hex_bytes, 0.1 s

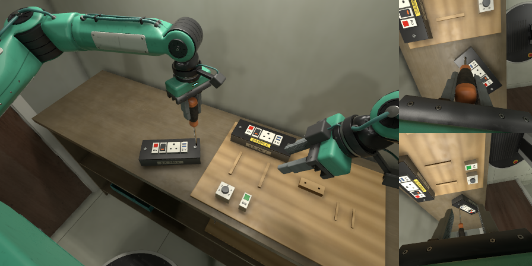R 176 391 258, -49 83 27, -49 -1 -87, 46. L -39 417 442, 2 100 -1, -76 1 -65, 29. Base. Camera 635, -3 76 65, 100 4 0

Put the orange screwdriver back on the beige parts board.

80080080080080080094487E8117E781086B6A8D40800800800
